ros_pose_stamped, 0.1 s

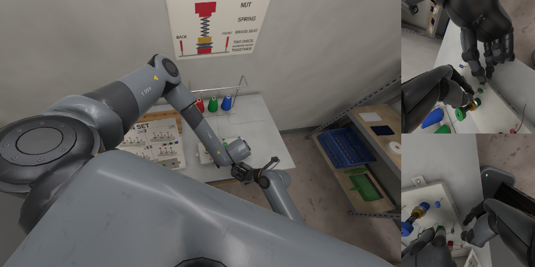R 341 -56 63, 29 93 -23, -26 -16 -95, 5, tips 17 31 123, 25 61 125, 6 44 75, -13 40 66. L 401 -21 73, 18 53 -83, -53 76 38, 0, tips 16 -42 123, 24 -51 125, 6 -44 69, -13 -41 61. Base. Head 22 62. Camera 110 24 741, 44 17 -88, 37 -93 0
right_pose: {position: {x: 0.3410, y: -0.0565, z: 0.0631}, orientation: {x: -0.760, y: 0.198, z: -0.031, w: 0.619}}
right_gripper: {position: 0.0046}
right_thumb: {thumb_x: 0.0171, thumb_y: 0.0315, thumb_z: 0.1232}
right_index: {index_x: 0.0248, index_y: 0.0614, index_z: 0.1250}
right_middle: {middle_x: 0.0056, middle_y: 0.0438, middle_z: 0.0748}
right_ring: {ring_x: -0.0131, ring_y: 0.0404, ring_z: 0.0664}
left_pose: {position: {x: 0.4013, y: -0.0213, z: 0.0727}, orientation: {x: -0.242, y: 0.925, z: 0.246, w: 0.162}}
left_gripper: {position: 0.0000}
left_thumb: {thumb_x: 0.0160, thumb_y: -0.0424, thumb_z: 0.1230}
left_index: {index_x: 0.0238, index_y: -0.0510, index_z: 0.1249}
left_middle: {middle_x: 0.0056, middle_y: -0.0438, middle_z: 0.0693}
left_ring: {ring_x: -0.0133, ring_y: -0.0413, ring_z: 0.0611}
base: {forward: 0.0000, left: 0.0000, turn_left: 0.000}
head: {pan: 0.380, tilt: 1.083}

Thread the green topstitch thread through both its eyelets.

right_pose: {position: {x: 0.3411, y: -0.0565, z: 0.0631}, orientation: {x: -0.759, y: 0.198, z: -0.031, w: 0.619}}
right_gripper: {position: 0.0048}
right_thumb: {thumb_x: 0.0171, thumb_y: 0.0313, thumb_z: 0.1232}
right_index: {index_x: 0.0248, index_y: 0.0615, index_z: 0.1247}
right_middle: {middle_x: 0.0056, middle_y: 0.0438, middle_z: 0.0749}
right_ring: {ring_x: -0.0133, ring_y: 0.0404, ring_z: 0.0665}
left_pose: {position: {x: 0.3965, y: -0.0221, z: 0.0661}, orientation: {x: -0.242, y: 0.925, z: 0.246, w: 0.161}}
left_thumb: {thumb_x: 0.0169, thumb_y: -0.0447, thumb_z: 0.1224}
left_index: {index_x: 0.0231, index_y: -0.0477, index_z: 0.1235}
left_middle: {middle_x: 0.0056, middle_y: -0.0438, middle_z: 0.0692}
left_ring: {ring_x: -0.0132, ring_y: -0.0413, ring_z: 0.0610}
